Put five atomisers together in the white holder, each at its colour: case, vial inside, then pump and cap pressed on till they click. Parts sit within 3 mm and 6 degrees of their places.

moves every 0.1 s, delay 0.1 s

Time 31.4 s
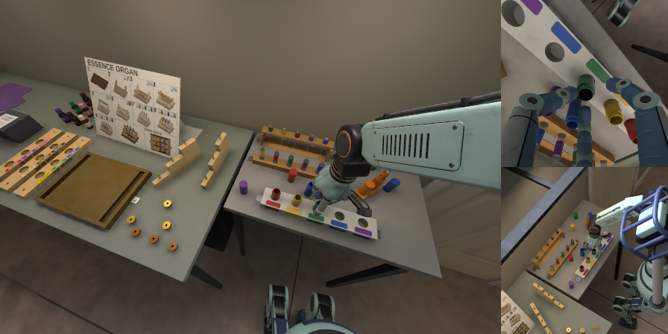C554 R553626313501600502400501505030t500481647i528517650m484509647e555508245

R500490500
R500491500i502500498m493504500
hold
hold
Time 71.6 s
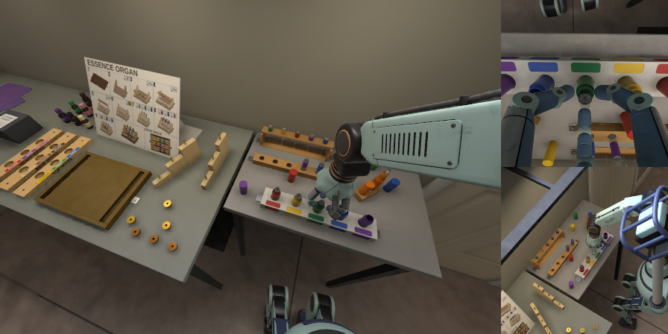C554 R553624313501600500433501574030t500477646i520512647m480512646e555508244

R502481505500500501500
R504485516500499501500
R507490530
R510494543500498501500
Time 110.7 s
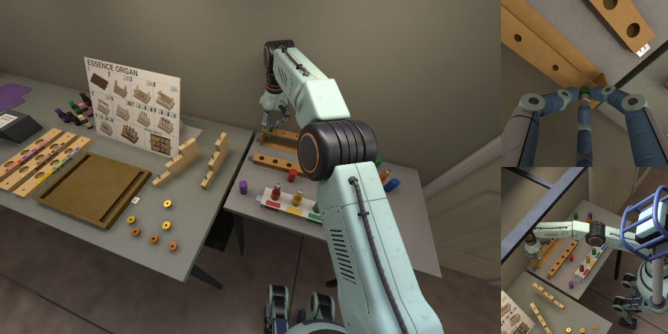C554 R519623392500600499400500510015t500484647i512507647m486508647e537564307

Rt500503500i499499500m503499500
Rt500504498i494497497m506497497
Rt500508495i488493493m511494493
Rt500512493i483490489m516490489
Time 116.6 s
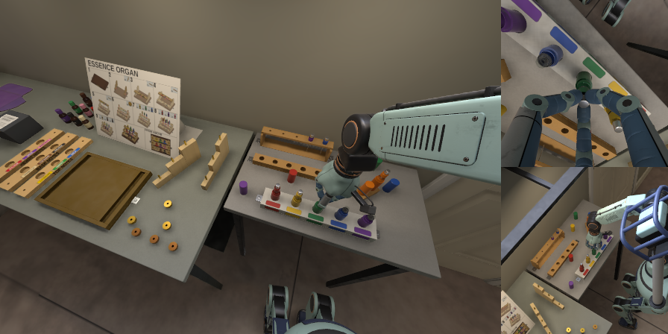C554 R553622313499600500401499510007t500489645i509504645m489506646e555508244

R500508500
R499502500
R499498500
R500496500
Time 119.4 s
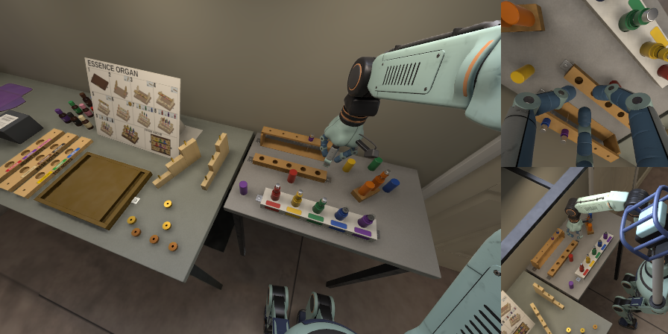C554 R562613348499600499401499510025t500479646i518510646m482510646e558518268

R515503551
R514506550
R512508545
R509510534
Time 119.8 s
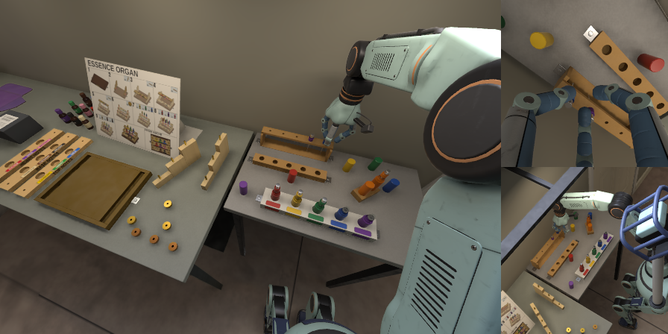C554 R568615369499600498400499510025t500479646i518510646m482510646e560532286

R506510520
R503506509
R501502503
R500500500500500500500
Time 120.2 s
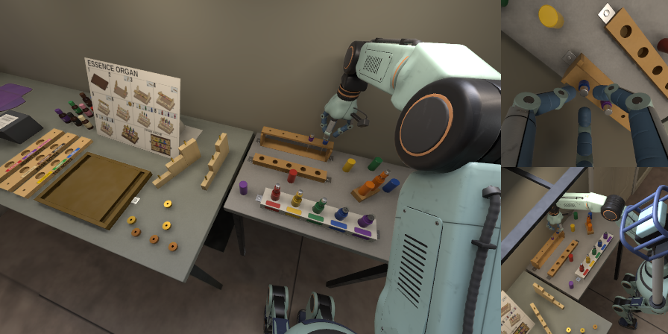C554 R570618375499600499400499510025t500479646i518510646m482510646e561537291

hold
R500500500
R500501500
R500505500
R500510501
R500512501
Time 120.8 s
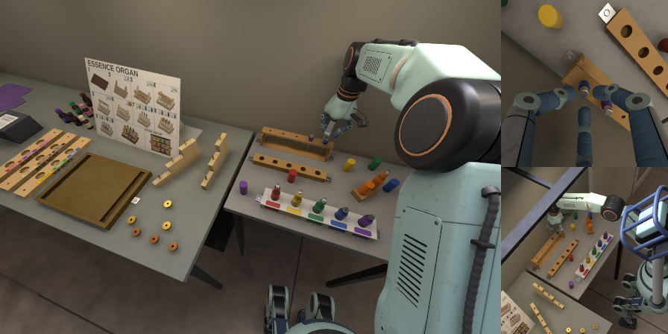C554 R570619375499600499400499510025t500479646i518510646m482510646e561538292

R500511500
R500509499
R500505500
hold
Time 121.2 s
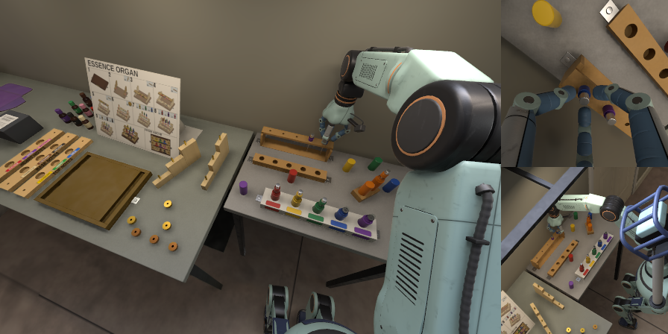C554 R570623375499600499400499510025t500479646i518510646m482510646e561538293

hold
R500500500t500505500i495498500m504497500
Rt500503500i499500500m501499500
Rt500505498i493496497m506496497
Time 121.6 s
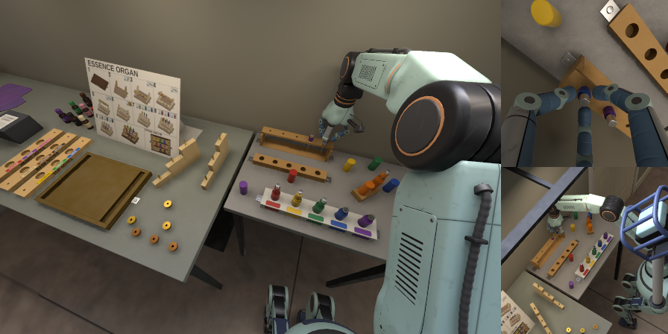C554 R570624375499600499400499510020t500482646i516509646m484509646e561538293

Rt500504500i496497500m504498500
Ri497498501m503499501
Ri499499502m501500502
Rt500504501i497498501m503498501
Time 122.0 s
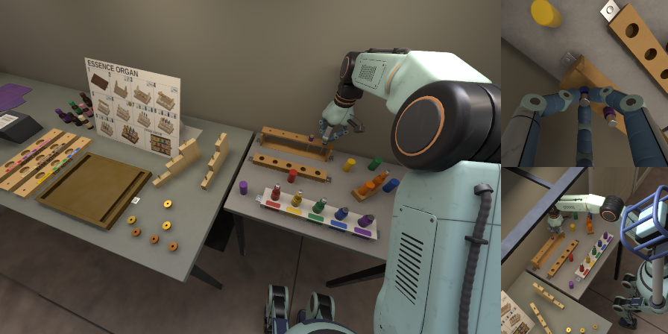C554 R570624375499600499400499510013t500486646i512507647m487508647e561538293

Rt500502499i496498498m503498498
Rt500507496i490494494m510494494
Rt500511493i484491489m515491490
R500499500t500512494m515491491
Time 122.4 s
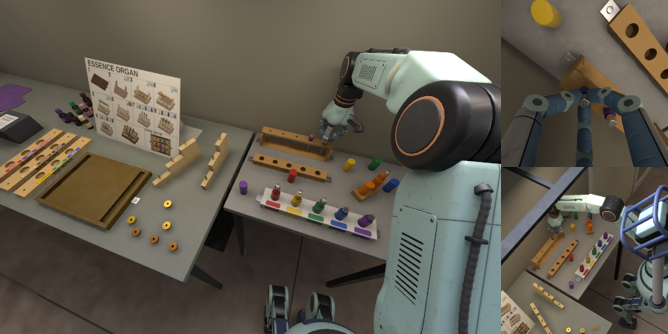C554 R570624375499600499400499510008t500488645i510505646m489506646e561538293

R500490500i485492491
R500478500i486492492
R500467500
R500462500m515492491
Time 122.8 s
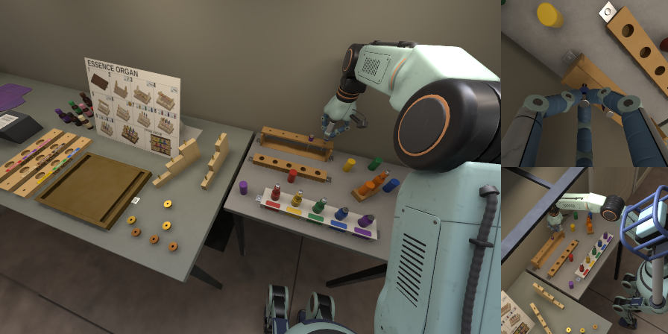C554 R570615375499600499400499510007t500488645i510505646m489506646e561537291

R500467499
R500476496
R500483485
R499486471
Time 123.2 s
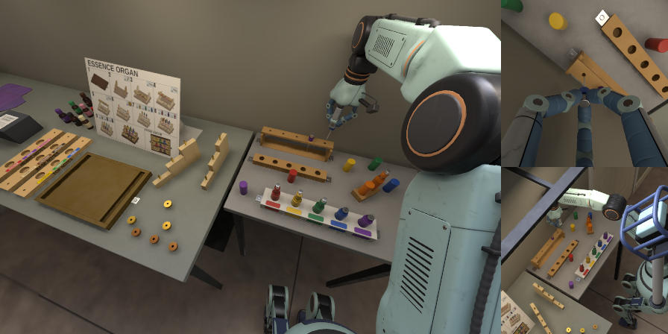C554 R570604372499600499400499510007t500488645i510505646m489506646e561532287

R499488459
R499489451
R499491447
R499492448
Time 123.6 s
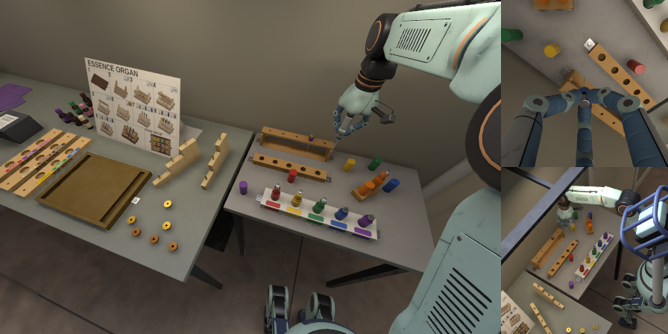C554 R569599352499600500400499510007t500488645i510505646m489506646e559518269

R499493448
R499494448
R499495447
R498496447
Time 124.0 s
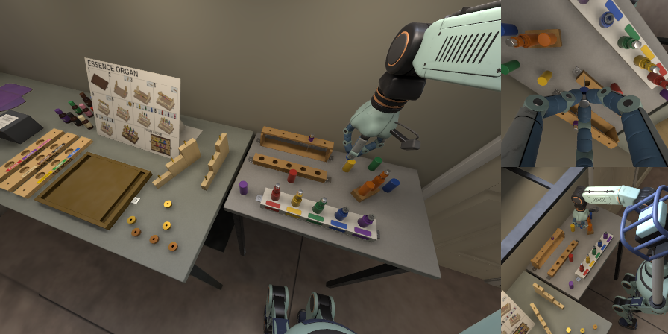C554 R569597330499600500401499510007t500488645i510505646m489506646e557509248

R498497450
R499499455
R500503466
R500505477
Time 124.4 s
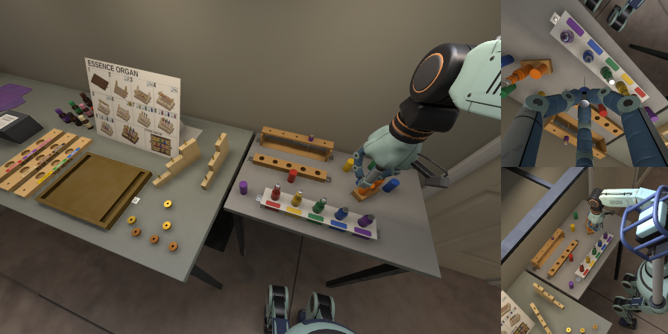C554 R569597310499600500401499510007t500488645i510505646m489506646e554506230

R500504489
hold
hold
hold
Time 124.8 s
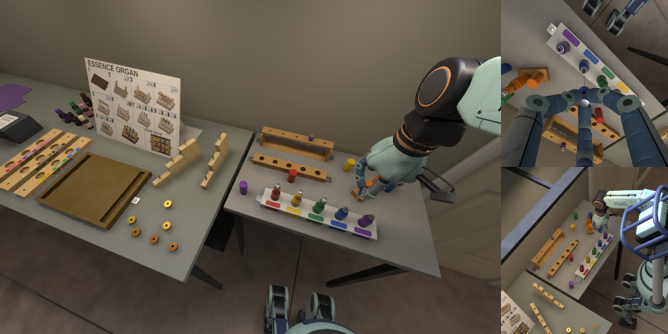C554 R569598307499600499400499510007t500489645i510504646m489507646e553506228

hold
R500505500i485494491m514491491
R500511499
R500515499
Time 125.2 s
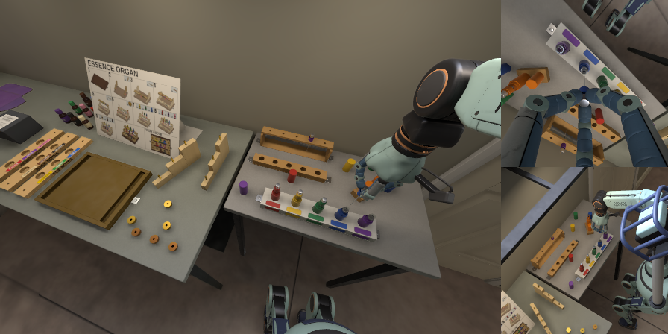C554 R569600307499600499400499510007t500489645i510505646m489506646e553506229

R500517500
R500522500
R500527500
R500531500
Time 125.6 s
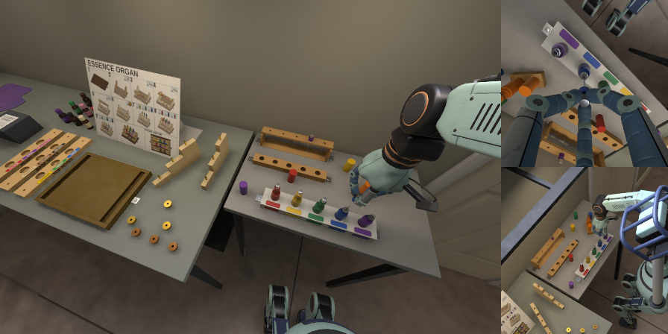C554 R569609307499600499401499510007t500489645i510505646m489506646e554506233

R500534499
R500530499
R500526499i485495493m514491492
R500520499
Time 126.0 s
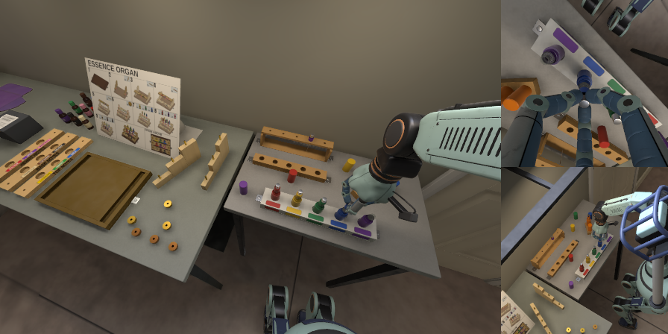C554 R569621307499600499401499510007t500489645i510505645m489506645e556507239

R500514500
R499510499i485492491m515491492
hold
R500505500
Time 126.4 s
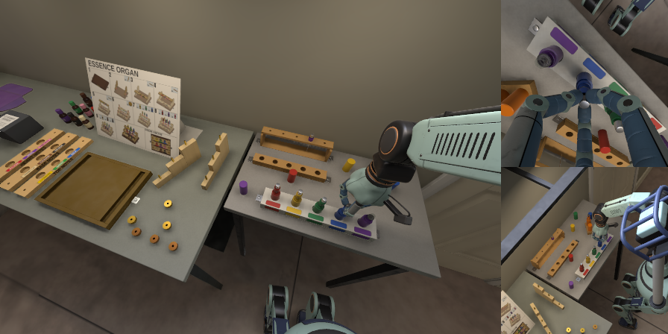C554 R569622308499600500401499510007t500489645i510505645m489506645e556507240

R500500500
R500497500
R500496500
R500496500
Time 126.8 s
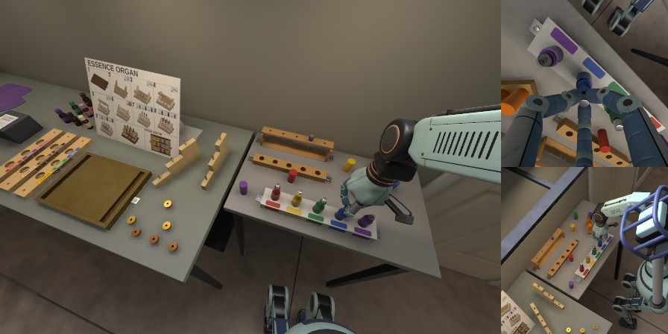C554 R569621307499600499401499510007t500488645i510504645m489506646e556507239

hold
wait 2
R500501500
R500503500t500508496i489495494m512493493
Rt500503499i496498498m504498498
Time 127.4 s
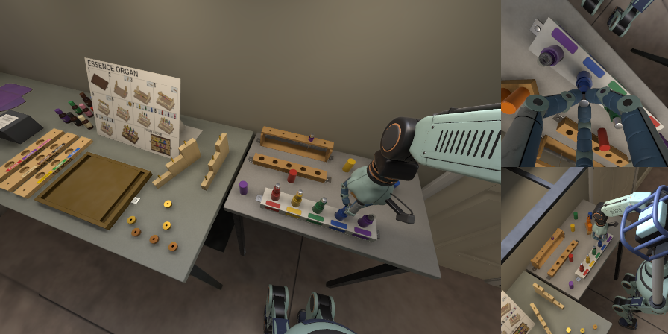C554 R569621307499600499401499510007t500488646i510504645m489506646e556507239

Rt500499500i501500500m499500500
Rt500497500i503502500m497502500
Rt500495500i504503500m496502500
Rt500492500i507505500m494503500
